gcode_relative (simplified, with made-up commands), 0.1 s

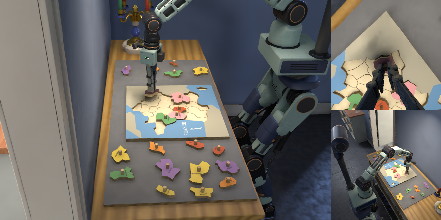R 620 135 876, -1 0 -100, -42 -91 0, 11. Base. Camera 692 1477 1650, -8 -83 -55, -100 8 3

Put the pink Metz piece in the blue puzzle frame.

G91 G1 X-0.7 Y-0.5 Z-3.2 A0.0 B0.0 C0.0 S0.0
